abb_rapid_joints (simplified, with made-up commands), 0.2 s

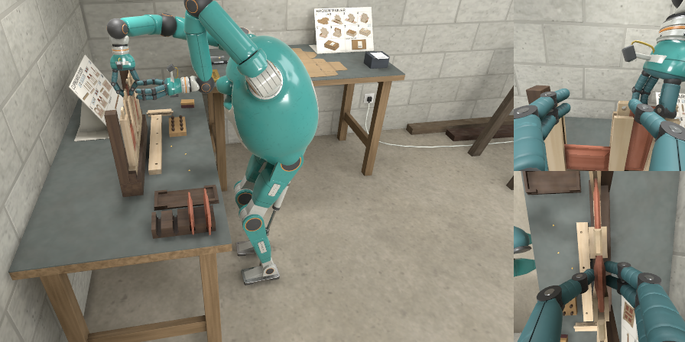R joints 114 38 -70 73 104 -92 60, 537 -2 1065, 1 16 -99, 100 1 1, 10, tips 0 -13 145, 12 14 146, -12 14 146. L joints 160 18 -143 144 35 -96 -94, 474 98 1119, 100 2 0, 2 -100 0, 84, tips 0 51 145, 12 -50 147, -12 -50 146. Torso joints 453. Base. Camera 325 1516 1703, -16 -81 -57, -98 19 1
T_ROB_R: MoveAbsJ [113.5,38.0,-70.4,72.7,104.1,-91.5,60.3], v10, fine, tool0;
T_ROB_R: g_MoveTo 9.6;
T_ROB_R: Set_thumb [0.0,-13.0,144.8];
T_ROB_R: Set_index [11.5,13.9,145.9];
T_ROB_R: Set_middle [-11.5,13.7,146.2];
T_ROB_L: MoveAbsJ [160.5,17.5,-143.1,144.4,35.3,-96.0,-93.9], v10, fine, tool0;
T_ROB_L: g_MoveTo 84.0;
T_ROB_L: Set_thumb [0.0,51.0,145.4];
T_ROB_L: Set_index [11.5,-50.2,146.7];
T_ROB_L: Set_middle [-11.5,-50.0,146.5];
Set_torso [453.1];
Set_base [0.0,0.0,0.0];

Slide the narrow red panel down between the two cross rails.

T_ROB_R: MoveAbsJ [112.1,38.0,-70.7,73.8,103.3,-90.3,60.7], v80, fine, tool0;
T_ROB_R: g_MoveTo 0.0;
T_ROB_R: Set_thumb [0.0,12.2,131.6];
T_ROB_R: Set_index [11.5,-7.0,135.9];
T_ROB_R: Set_middle [-11.5,-7.7,136.4];
T_ROB_L: g_MoveTo 84.4;
T_ROB_L: Set_thumb [0.0,51.6,145.3];
T_ROB_L: Set_index [11.5,-50.8,146.6];
T_ROB_L: Set_middle [-11.5,-50.9,146.4];
